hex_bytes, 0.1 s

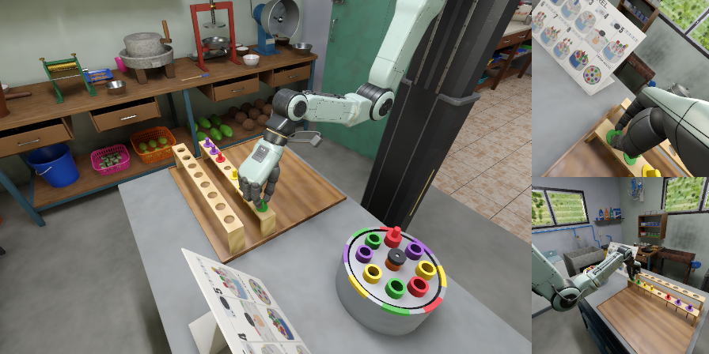R -12 526 514, 0 100 0, -69 0 -72, 2, tips 20 41 149, 21 70 151, 7 53 89, -13 48 79. Camera 648, 0 65 76, 100 0 0

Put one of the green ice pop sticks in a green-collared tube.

7FB7FB7C9800800800FFF8068327F480B7CE7F28078017DE8008027DB
